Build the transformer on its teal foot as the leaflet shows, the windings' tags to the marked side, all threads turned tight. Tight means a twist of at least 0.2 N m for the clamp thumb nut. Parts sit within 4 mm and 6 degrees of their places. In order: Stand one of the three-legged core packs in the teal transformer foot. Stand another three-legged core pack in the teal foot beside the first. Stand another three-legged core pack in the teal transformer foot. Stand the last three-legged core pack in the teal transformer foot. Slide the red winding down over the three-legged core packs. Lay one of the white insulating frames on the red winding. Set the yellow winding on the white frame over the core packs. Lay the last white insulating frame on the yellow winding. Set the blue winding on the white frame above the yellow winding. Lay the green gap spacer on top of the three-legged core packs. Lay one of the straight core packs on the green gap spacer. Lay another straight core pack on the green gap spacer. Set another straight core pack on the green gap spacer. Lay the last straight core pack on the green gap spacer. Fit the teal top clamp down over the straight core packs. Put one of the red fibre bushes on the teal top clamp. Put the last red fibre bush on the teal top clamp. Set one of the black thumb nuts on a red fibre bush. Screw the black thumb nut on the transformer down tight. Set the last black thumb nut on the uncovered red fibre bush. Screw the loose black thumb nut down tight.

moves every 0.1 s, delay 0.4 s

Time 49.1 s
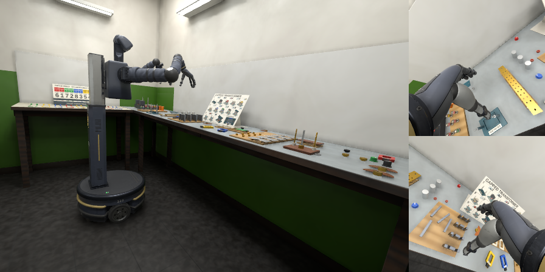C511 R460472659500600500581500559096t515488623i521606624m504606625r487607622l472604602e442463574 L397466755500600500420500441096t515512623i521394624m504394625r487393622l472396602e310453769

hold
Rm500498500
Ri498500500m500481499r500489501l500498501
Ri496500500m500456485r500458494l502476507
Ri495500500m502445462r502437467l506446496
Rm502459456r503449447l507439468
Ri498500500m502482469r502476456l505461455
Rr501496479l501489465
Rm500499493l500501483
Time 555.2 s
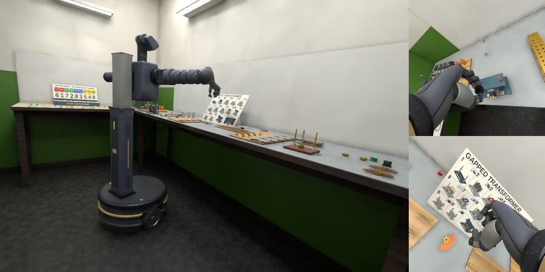C511 R517494646500600500568500573014t518526606i517567608m507543574r490540566l478539559e498463549 L356494760500600500455500411018t515470624i523436625m506437624r490457556l478458551e271465710

L499500501500497500500
L499500503500493500500
L498500506500487500500
L497500510500481500500
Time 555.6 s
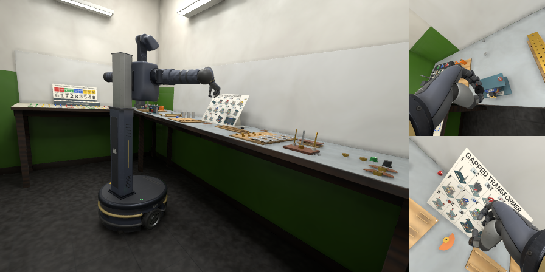C511 R517494646500600500568500573014t518526606i517567608m507543574r490540566l478539559e498463549 L356494760500600500455500411019t514470624i523436625m506437624r490457556l478458551e272465710

L496499512501476500500
L495500514501472500500t502491498i499506499
L494503515500469500500t502489497i499507498m500504499
L495507515500469500500t502488497
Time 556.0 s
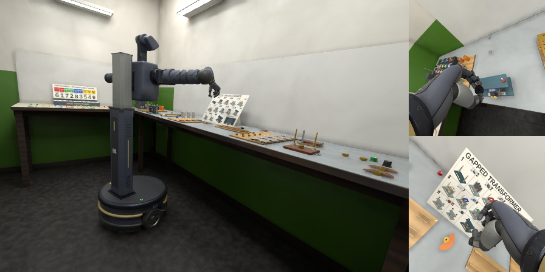C511 R517494646500600500568500573014t518526606i517567608m507543574r490540566l478539559e497463549 L355494762500600500472500404019t514470624i523436625m506437624r490457556l478458551e275468713

L496517513501473500500t502487496i499508497m500505498
L496529510501477501500i499507498
L496537507500484501500
L498539504500492500500
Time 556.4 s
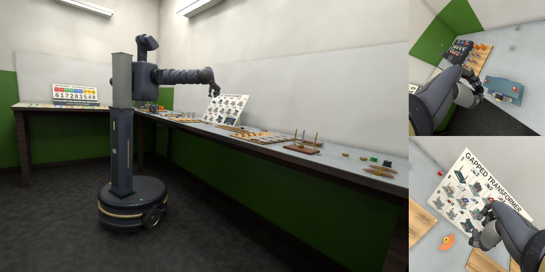C511 R517494646500600500568500573014t518526606i517567608m507543574r490540566l478539559e497463549 L353496770501600501520501402018t515470624i523437625m507437625r490457556l478458551e284476721

L499531501
L500519500
L500508499500500500500
hold
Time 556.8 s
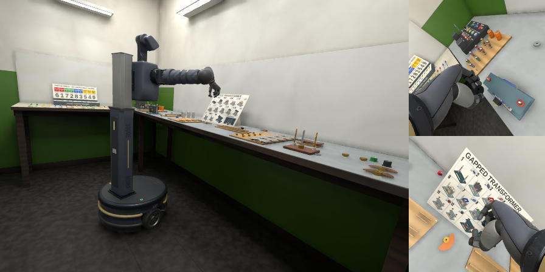C511 R517494646500600500568500573014t518526606i517567608m507543574r490540566l478539559e497463549 L352512772500600501539501408018t515470624i524436625m507438625r490457556l478458551e287482723

hold
hold
hold
hold
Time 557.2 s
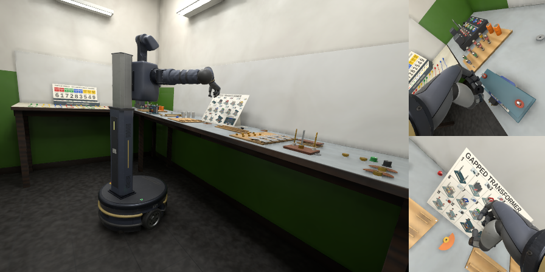C511 R517494646500600500568500573014t518526606i517567608m507543574r490540566l478539559e497463549 L352515772500600501539501408018t515470624i524436625m507437625r490457556l478458551e287483722

hold
Le499493501
Le497486501
L500499500e496483501
Le498482502
L500500500e498486501
Le499485501
Le499485501
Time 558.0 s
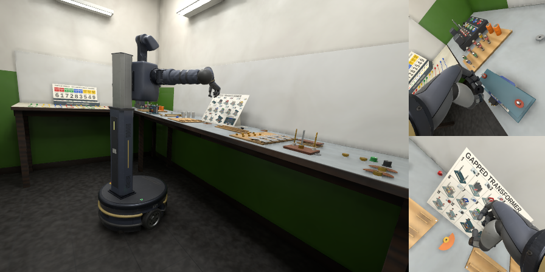C511 R517494646500600500568500573014t518526606i517567608m507543574r490540566l478539559e498463549 L352515772500600501539501408018t515470624i524436625m507437625r490457556l478458551e286478722

Lt502488497i499509498m500504499e498488500
Le498489500
Le500488501
Le500488501
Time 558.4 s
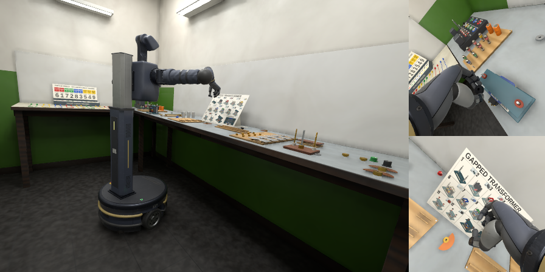C511 R517494646500600500568500573014t518526606i517567608m507543574r490540566l478539559e498464549 L352515772500600501539501408018t515470624i524436625m507437625r490457556l478458551e285472723

Le500489501
Re500500500 Le500489500
Re500501501 Le500489500
hold
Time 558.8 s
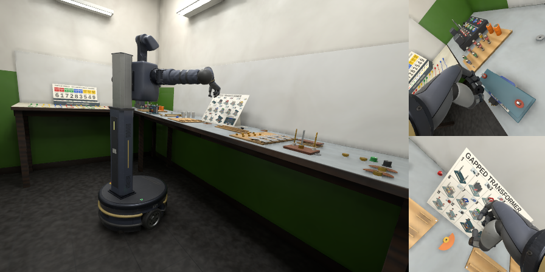C511 R517494646500600500568500573014t518526606i517567608m507543574r490540566l478539559e498463549 L352515772500600501539501408018t515470624i524437626m507437625r490457556l478458551e285467723

hold
hold
hold
L499500508501500500500
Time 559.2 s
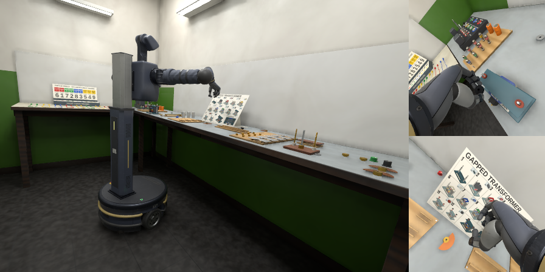C511 R517494646500600500568500573014t518526606i517567608m507543574r490540566l478539559e498463549 L352515772500600501539501408018t515470624i524437626m507437625r490457556l478458551e285463723

L499499516
L499499525502500500500
L499500530502501499500
L498501525
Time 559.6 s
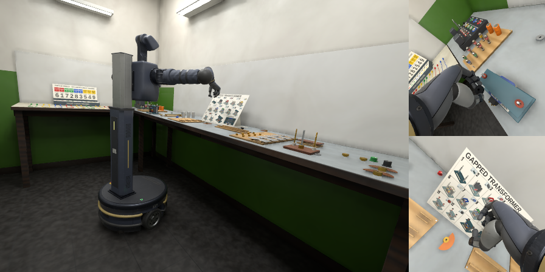C511 R517494646500600500568500573014t518526606i517567608m507543574r490540566l478539559e498463549 L352515773500600502539501408018t515470624i524437626m507437625r490457556l478458551e285463723

L498503516501500500500
L499505507
L500507502501500500500
L501505500
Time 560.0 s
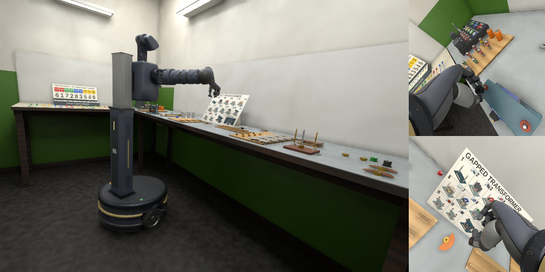C511 R517494646500600500568500573014t518526606i517567608m507543574r490540566l478539559e497463549 L352515784501600503538503408018t515470624i524437626m507437625r490457556l478458551e287463724

Lt503487497i498509497
hold
hold
L500503500
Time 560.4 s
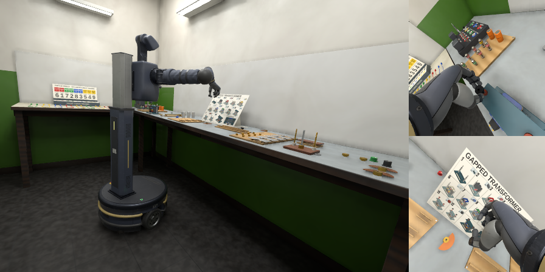C511 R517494646500600500568500573014t518526606i517567608m507543574r490540566l478539559e497463549 L351517786501600504538504408018t515470624i524437626m507437625r490457556l478458551e288464725

L500506500
L500507501498499501500
L500506502497503502500
L500503501497521501500
